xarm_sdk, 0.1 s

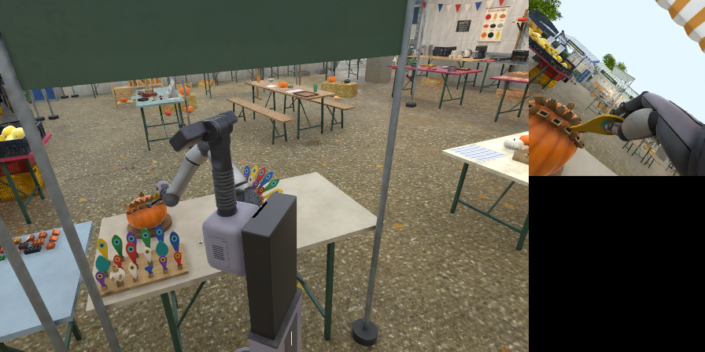R 582 -239 257, 62 -36 -70, 50 -51 70, 0, tips 14 34 104, 20 45 106, 1 45 104, -9 36 47. Base. Camera -431 710 936, 39 -81 -43, -91 -41 -5
arm.set_servo_cartesian([582.2, -239.2, 257.4, 134.8, -7.9, 52.2])
arm.set_gripper_position(0)
arm.move_thumb(13.7, 33.7, 104.3)
arm.move_index(20.3, 45.2, 106.2)
arm.move_middle(1.2, 44.6, 103.8)
arm.move_ring(-8.5, 35.8, 46.7)
base.move(0.0, 0.0, 0.0)

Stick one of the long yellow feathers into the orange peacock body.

arm.set_servo_cartesian([581.6, -239.8, 257.8, 133.6, -3.2, 57.2])
arm.move_thumb(18.4, 66.5, 85.4)
arm.move_index(14.6, 23.9, 95.2)
arm.move_middle(4.5, 32.9, 96.9)
arm.move_ring(-8.5, 35.3, 47.1)
base.move(0.0, 0.2, 0.0)
